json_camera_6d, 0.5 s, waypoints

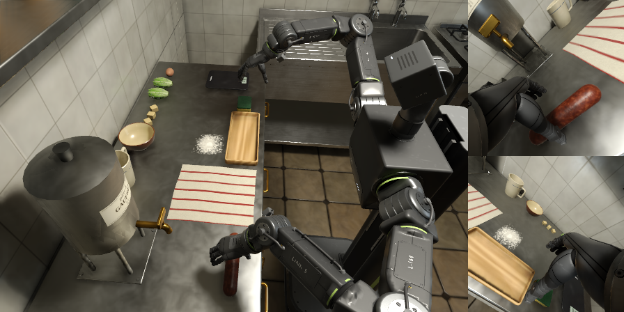R 75 -292 1133, -1 69 72, -100 -8 6, 81, tips 13 -10 103, 18 89 104, 3 90 105, -11 90 102, -24 88 86. L -7 279 828, -1 69 72, 100 7 -5, 81, tips 13 8 104, 18 -87 105, 3 -87 105, -10 -87 102, -23 -84 88. Base. Camera 1759, 1 -69 -72
{"right": {"position": [0.075, -0.292, 1.133], "rotation": [-0.095, 0.716, -0.691, -0.995, -0.075, 0.059], "gripper": 0.081, "thumb": [0.013, -0.010, 0.103], "index": [0.018, 0.089, 0.104], "middle": [0.003, 0.090, 0.105], "ring": [-0.011, 0.090, 0.102], "little": [-0.024, 0.088, 0.086]}, "left": {"position": [-0.007, 0.279, 0.828], "rotation": [0.087, -0.720, 0.689, 0.996, 0.071, -0.051], "gripper": 0.081, "thumb": [0.013, 0.008, 0.104], "index": [0.018, -0.087, 0.105], "middle": [0.003, -0.087, 0.105], "ring": [-0.010, -0.087, 0.102], "little": [-0.023, -0.084, 0.088]}, "base": [0.000, 0.000, 0.000]}

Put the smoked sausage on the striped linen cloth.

{"right": {"position": [0.104, -0.300, 1.199], "rotation": [-0.305, 0.568, -0.764, -0.951, -0.218, 0.218], "gripper": 0.081, "thumb": [0.013, -0.010, 0.103], "index": [0.018, 0.089, 0.104], "middle": [0.003, 0.090, 0.105], "ring": [-0.011, 0.090, 0.102], "little": [-0.024, 0.088, 0.086]}, "left": {"position": [-0.006, 0.280, 0.829], "rotation": [0.086, -0.720, 0.689, 0.996, 0.071, -0.050], "gripper": 0.081, "thumb": [0.013, 0.008, 0.105], "index": [0.018, -0.087, 0.105], "middle": [0.003, -0.087, 0.105], "ring": [-0.011, -0.087, 0.102], "little": [-0.024, -0.086, 0.088]}, "base": [0.000, 0.000, 0.000]}
